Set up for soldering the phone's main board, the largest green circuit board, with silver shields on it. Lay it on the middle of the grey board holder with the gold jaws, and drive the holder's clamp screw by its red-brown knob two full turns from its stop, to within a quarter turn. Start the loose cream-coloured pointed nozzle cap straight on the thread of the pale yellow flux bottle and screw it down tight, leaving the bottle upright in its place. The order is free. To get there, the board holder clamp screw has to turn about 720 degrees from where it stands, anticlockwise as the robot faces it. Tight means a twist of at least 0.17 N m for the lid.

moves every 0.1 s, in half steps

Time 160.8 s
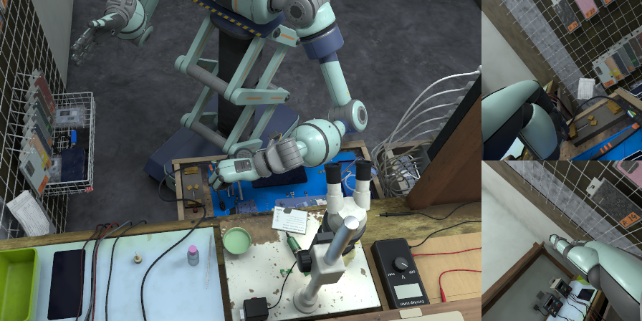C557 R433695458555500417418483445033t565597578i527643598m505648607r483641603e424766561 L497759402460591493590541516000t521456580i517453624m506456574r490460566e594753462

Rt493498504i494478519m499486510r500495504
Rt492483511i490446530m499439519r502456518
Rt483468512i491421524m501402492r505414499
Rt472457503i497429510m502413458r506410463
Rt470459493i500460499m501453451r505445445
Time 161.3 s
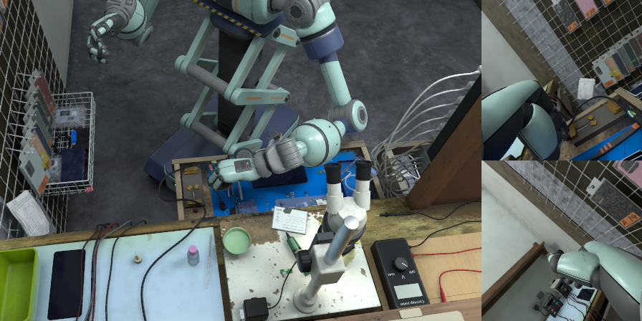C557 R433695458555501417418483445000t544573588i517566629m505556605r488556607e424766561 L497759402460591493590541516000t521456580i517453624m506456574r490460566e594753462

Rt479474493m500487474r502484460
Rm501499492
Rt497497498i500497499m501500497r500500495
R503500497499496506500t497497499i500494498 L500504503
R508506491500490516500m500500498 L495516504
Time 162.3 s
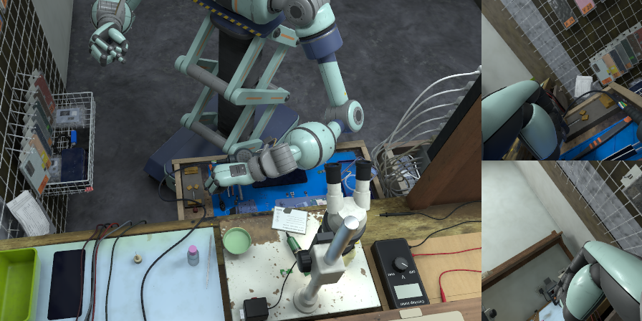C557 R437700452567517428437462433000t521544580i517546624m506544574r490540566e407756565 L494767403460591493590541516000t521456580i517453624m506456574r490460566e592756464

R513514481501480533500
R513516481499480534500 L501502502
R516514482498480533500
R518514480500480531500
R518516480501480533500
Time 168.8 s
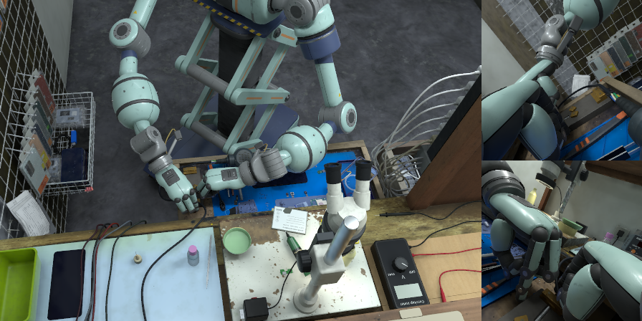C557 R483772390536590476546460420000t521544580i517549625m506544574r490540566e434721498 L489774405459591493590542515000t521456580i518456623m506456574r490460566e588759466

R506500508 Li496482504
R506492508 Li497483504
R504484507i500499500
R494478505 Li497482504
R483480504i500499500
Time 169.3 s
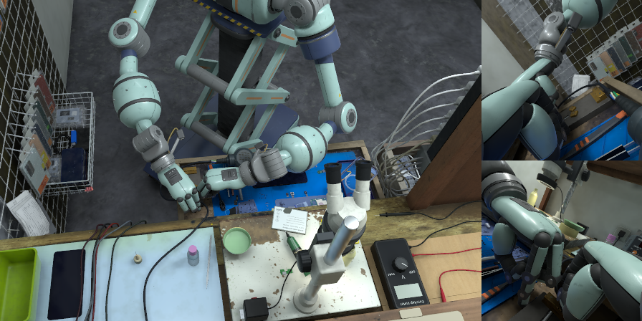C557 R484770390535590476546461420000t521544580i517549625m506544574r490540566e434720498 L489774405459591493590542515000t521456580i518455623m506456574r490460566e588759466

R474490503i500499500
R474500503 Li496481504
R483506504
R492508506
Li496480505
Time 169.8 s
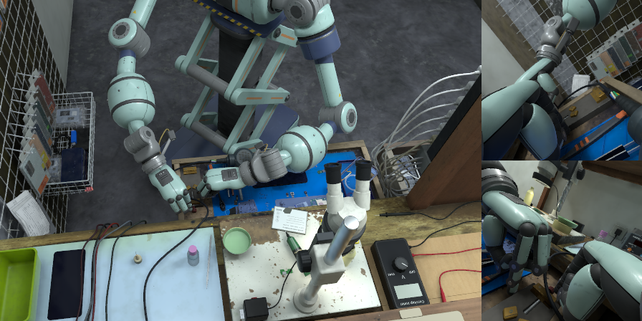C557 R478771389536590476546461420000t521544580i517548624m506544574r490540566e434721498 L489774405459591493590542515000t521456580i518455624m506456574r490460566e588759466

hold
R501496507 Li496478505
hold
Li496477505
R506498508
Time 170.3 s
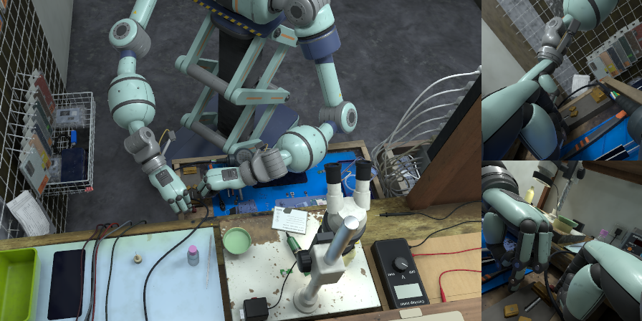C557 R478771389536590476546461420000t521544580i517548624m506544574r490540566e434721498 L489774405459591493590542515000t521456580i518454624m506456574r490460566e588759466

R510500510
R513500510
R519498510
R522498511 Li496477505
R523500512 Li496476505
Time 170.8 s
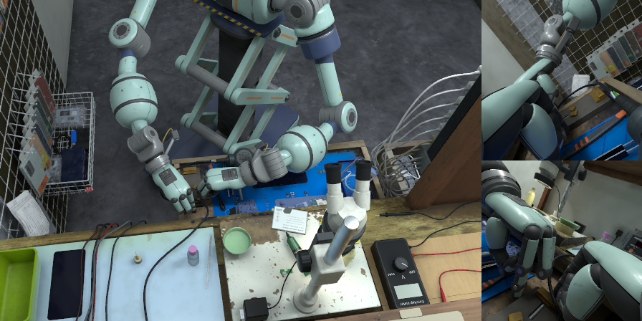C557 R481771390536590476546461420000t521544580i517548625m506544574r490540566e434721498 L489774405459591493590542515000t521456580i518454624m506456574r490460566e588759466

R515502509
R509502508 Li496479505
R506502508
R506502508 Li496478505
R506494508 Li496476505
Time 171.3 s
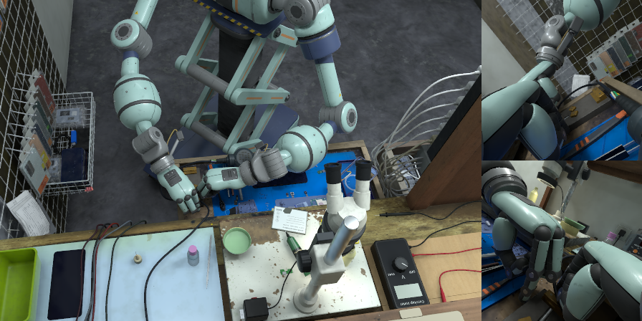C557 R484772390536590476546461420000t521544580i517548625m506544574r490540566e435722498 L489774405459591493590542515000t521456580i518454623m506456574r490460566e588759466

R506484508e509492492
R494478505 Li496477505
R481478502 Li496476505
R473490502 Li496475504
R474500503
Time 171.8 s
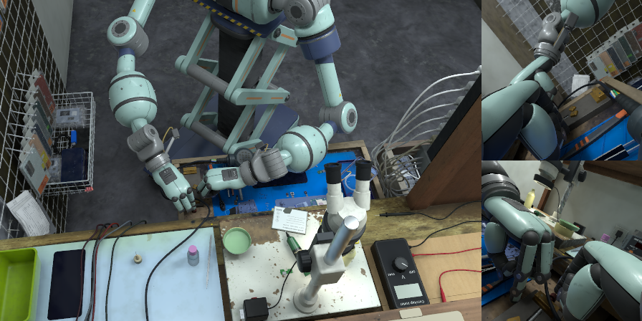C557 R480769390535590476546461420000t521544580i517548625m506544574r490540566e433719498 L489774405459591493590542515000t521456580i518454624m506456574r490460566e588759466

R482508507
R492508506 Li495474504
R502508506
R509502508
R513500510 Li495473504
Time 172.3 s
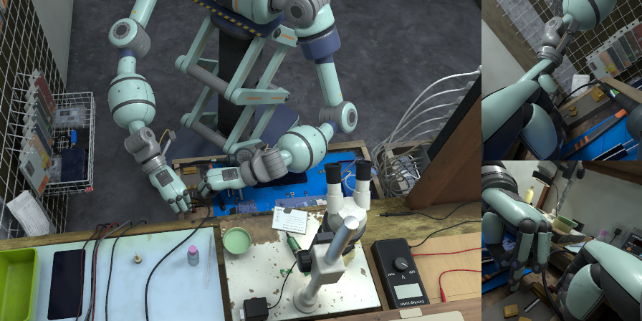C557 R478771389535590476545461420000t521544580i517547624m506544574r490540566e434721498 L489774405459591493590542515000t521456580i517454624m506456574r490460566e588759466

R519498510
R522498511
R523500512 Li495472504
R516502510
R512502508
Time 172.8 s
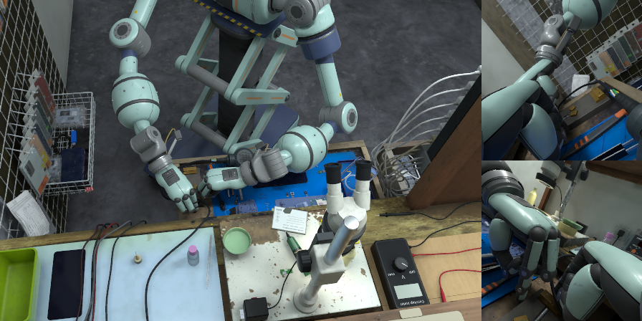C557 R483771390536590476546461420000t521544580i517548625m506544574r490540566e434721498 L489774405459591493590542515000t521456580i517453624m506456574r490460566e588759466

R506502508 Li495472504
R506500508
R506492508 Li495471504
R505484506
R494478505
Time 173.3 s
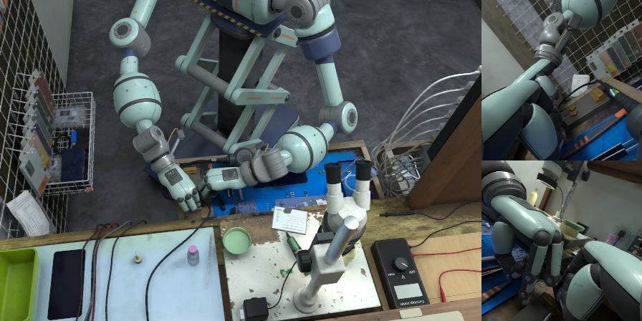C557 R484770390536590476546461420000t521544580i517548625m506544574r490540566e434720498 L489774405459591493590542515000t521456580i517453624m506456574r490460566e588759466

R483482504
R474492503
R473500502 Li495470504
R481506505
R492508506
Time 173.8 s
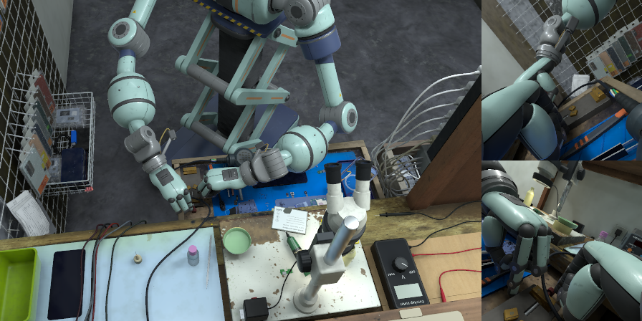C557 R479771390536590476546461420000t521544580i517548625m506544574r490540566e434721498 L489774405459591494590542515000t521456580i517453624m506456574r490460566e588759466

R502508509
R509504508
R513502510 Li495469504
R516500510
R519500510
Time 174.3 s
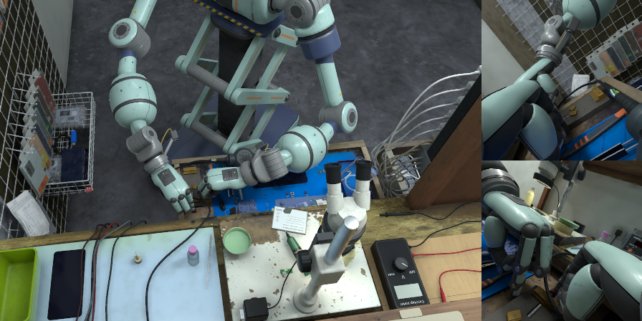C557 R480771390536590476545460420000t521544580i517548624m506544574r490540566e434721498 L490774405459591493590542515000t521456580i517453624m506456574r490460566e588759466

R516502510
R512502508
R509502508
R506502508
R508502509
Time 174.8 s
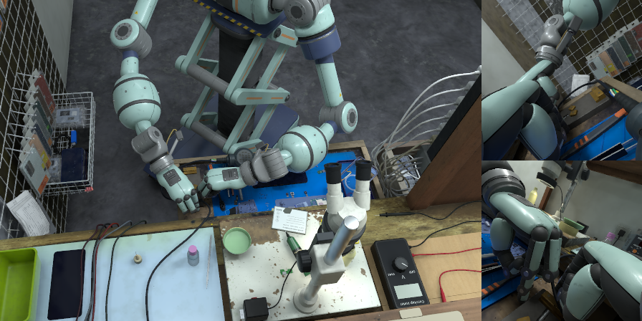C557 R483772390536590476546461420000t521544580i517548625m506544574r490540566e435721498 L490774405459591493590542515000t521456580i517453624m506456574r490460566e588759466

R506494508
R505484506e512492493
R494478505e506488492
R481480502
R473490502
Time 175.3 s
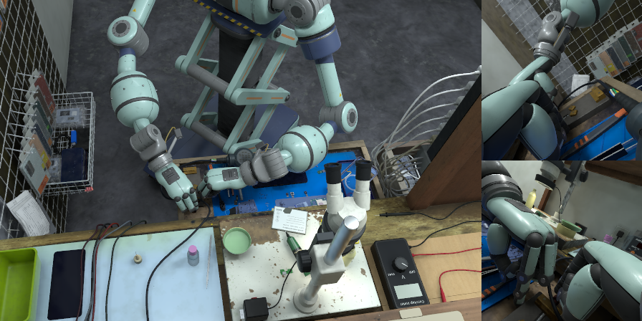C557 R482769390535590476546461420000t521544580i517548625m506544574r490540566e433719498 L490774405459591493590542515000t521456580i517453624m506456574r490460566e588759466

R474500503
R481508505
R489508506
R498504507
hold
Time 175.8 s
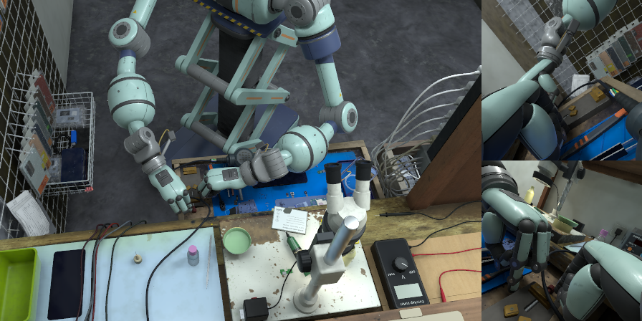C557 R478771389536590476546461420000t521544580i517548625m506544574r490540566e434721498 L490774405459591494590542515000t521456580i517453624m506456574r490460566e588759466

hold
hold
hold
hold
hold
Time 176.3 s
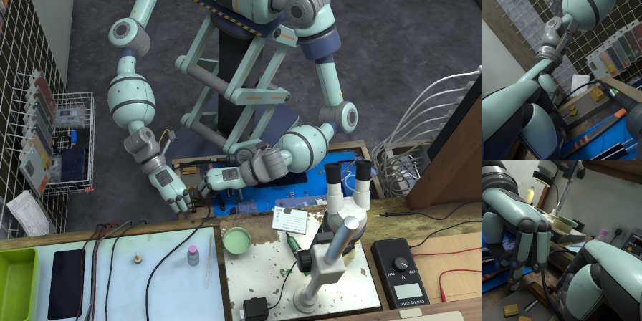C557 R478771389536590476546461420000t521544580i517548625m506544574r490540566e434721498 L490774405459591493590542515000t521456580i517453624m506456574r490460566e588759466

R505500506 Li495469504
R509502508
R513502510
R514500511
R517498512
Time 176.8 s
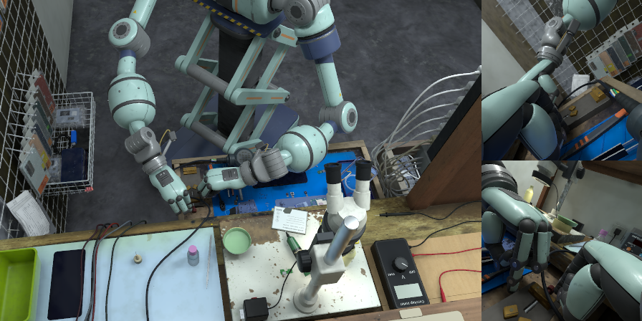C557 R479771389535590475545460420000t521544580i517547624m506544574r490540566e434721498 L489774405459591493590541515000t521456580i517453624m506456574r490460566e588759466

R517496512
R510492510
R498488507
R492488506i500501500
hold
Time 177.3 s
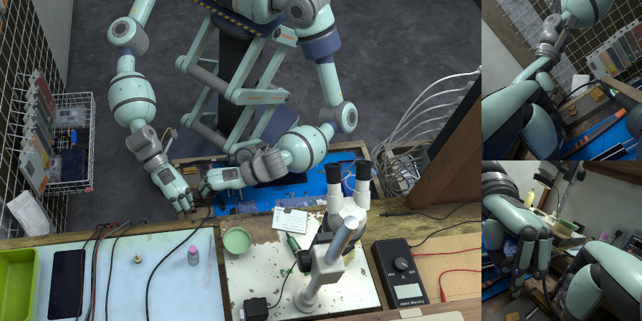C557 R480770390536590476546461420000t521544580i517548624m506544574r490540566e433720498 L490774405459591493590542515000t521456580i517453624m506456574r490460566e588759466

R499494506i500501500 Li495470504
Ri500500501
hold
R498492507i500499500 L490496500
R495474507 L496480501498498501500
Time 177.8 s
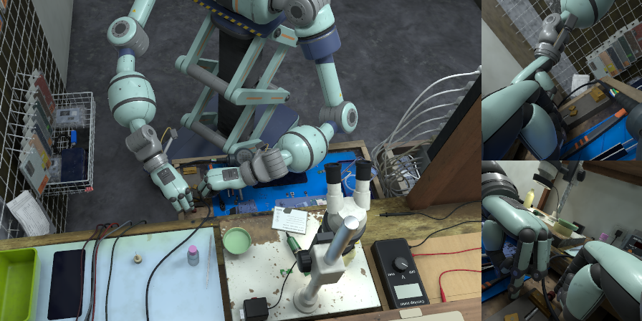C557 R480769389536590476546461420000t521544580i517548624m506544574r490540566e433720498 L490774405459591494590541515000t521456580i517453624m506456574r490460566e588759466

R491454508 L500460500499496498500
R479444515501494504500 L506442498496492493500
R466450528502486509500 L509434495493488488500e489482465
R453464541503478513500 L511432494491484479500i497479501e484478459
R447478551504474517500 L514432491490482475500i501506499e481472448
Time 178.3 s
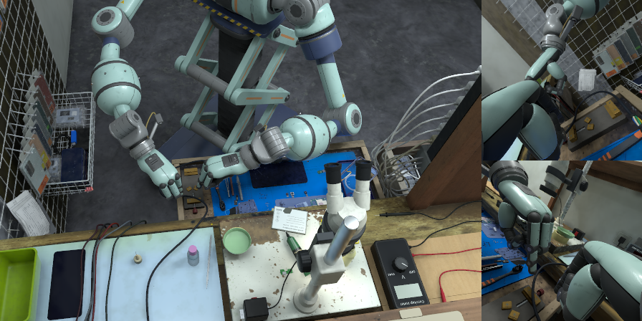C557 R471758395531593482558466426000t521544580i517548625m506544574r490540566e424713500 L492758403472595485592531522000t521456580i514428629m506456574r490460566e590754460

R442482555505470519500 L514438491489484478500i502517498
R443484554505470519500e482480507 L512452496493486482500i503517498
R453486546505476516500 L507470499497492490500i501510498
R465490536504482512500 Li501509498
R482494522504490507500
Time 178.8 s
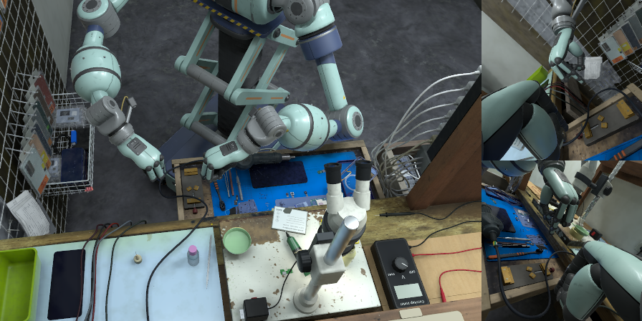C557 R458756407521597491576478439000t521544580i517548625m506544574r490540566e414707504 L494750402483596479593522528000t521456580i517450625m506456574r490460566e588749453

hold
R501498504 L503498500
hold
hold
Lt500499508i499492502
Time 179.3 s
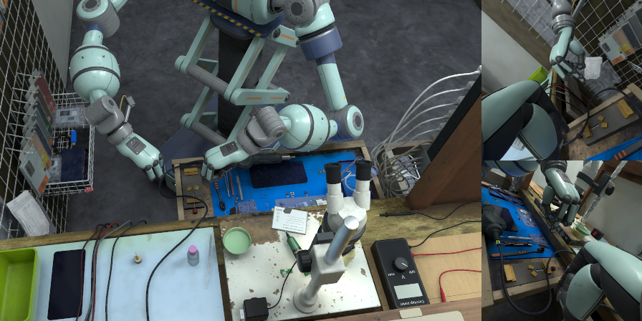C557 R458756407520598491576479439000t521544580i517548625m506544574r490540566e414707504 L495750401483596479593522528000t521456580i517452625m506456574r490460566e588749453

Lt498507527i497473504
Lt496530542i498459503
Lt495554534i498453497
Lt496549517i500466495
Lt499529502
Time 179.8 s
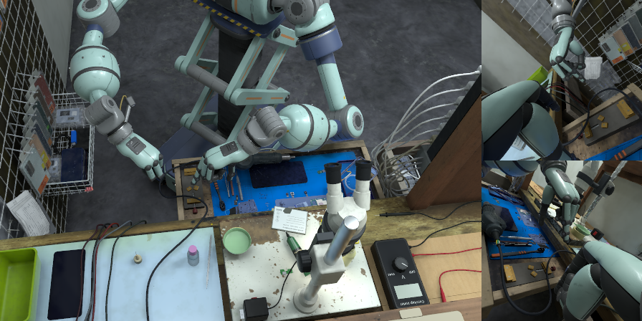C557 R458756407520598491576479439000t521544580i517548625m506544574r490540566e414707504 L495750401483596479593522528063t515506624i514400626m506456574r490460566e588749453

Lt500510499
Lt500504499i501496499
hold
R502498506 L501498502t499496501i500501500
R497496518499492506500 L487492490497498497500t500492501i500506501
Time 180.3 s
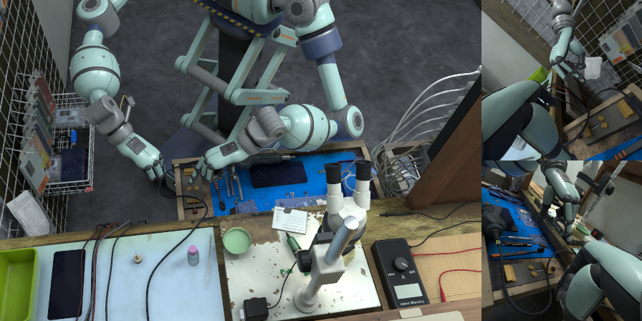C557 R458756407520598492577479440000t521544580i517548625m506544574r490540566e414707504 L494750401484596479593522528069t515510624i515397624m506456574r490460566e588749453

R488496536502484512500 L471484474498496494500t500489501i500509501
R482494548504478515500 L452476457495494491500t500488501i500510501
R480494555504474515500 L439470444496492488500i500510500
R482494556504472517500 L431466438494490487500t500495500i500510500
R480494558504474517500 L431466435494490487500i500511500
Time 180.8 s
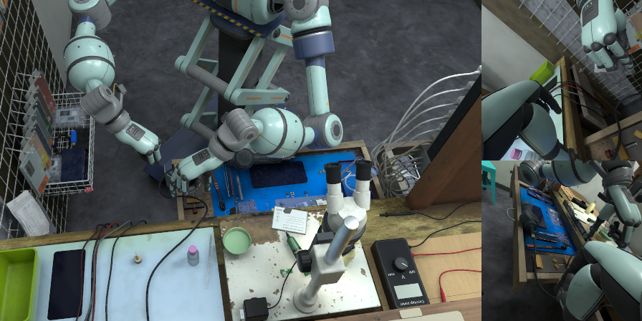C557 R452755420507600497590492458000t521544580i517548625m506544574r490540566e408704508 L480744387495596474593514534046t515495626i515413625m506456574r490460566e571743440

R483492552504478515500 L430474433494490487500t500499498i500511500
R487494541504482512500e500488497 L430480430493490488500t500495499i500511500
R493498526504488507500 L431490428493490488500t500491500i500511500
L432498426493490488500t500490500i500505500
R501500504501498502500 L435506427493490488500t500489500i500504500
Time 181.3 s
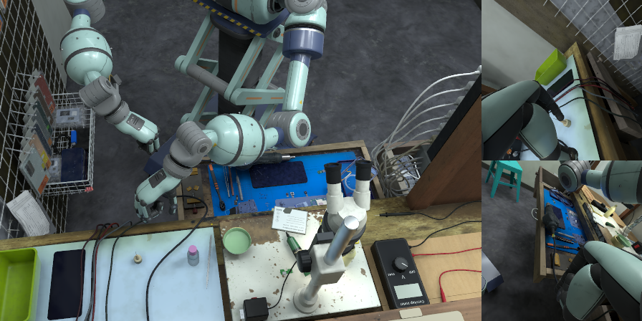C557 R449754427500600500595500468000t521544580i517548625m506544574r490540566e405700510 L462740367510595469591504542031t515487624i515427625m506457574r490460566e545731431

L439508431494492489500t500490500
L451508447495494491500t500495500i500509499
L464506462495496494500t500502500i499501500
L484504480497498497500t500500501
L496502495t500498500
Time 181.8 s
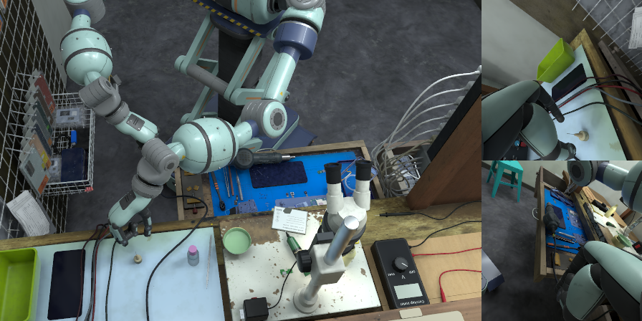C557 R449754427500600500595500469000t521544580i517548625m506544574r490540566e405700510 L452742354518593467589499546024t515482625i515429625m506457574r490460566e528719430

Lt500496500i500499500
hold
L503498503
hold
R504498505
R504496505
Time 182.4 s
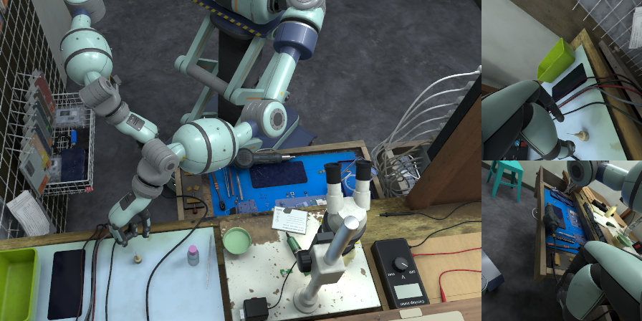C557 R450754427500600500595500469000t521544580i517548625m506544574r490540566e405700510 L452742354517593467589500546021t515478624i515429625m506457574r490460566e528719430

R502496506
hold
hold
hold
L503502500505492506500
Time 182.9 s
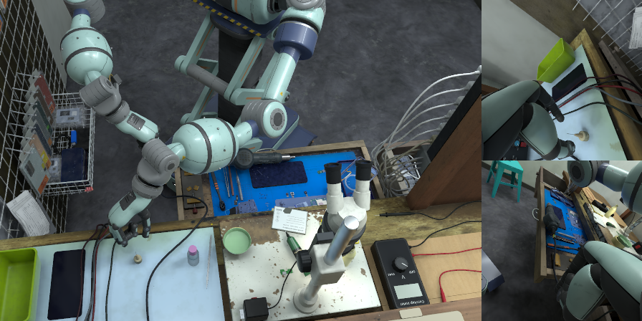C557 R450754427500600500595500469000t521544580i517548625m506544574r490540566e405700510 L452742354517593468589500546021t515478624i515429625m506457574r490460566e528719430

L505506496513482513500
L505510496517478517500
L505510496517478517500
L506512495517476517500
L505510493518476519500
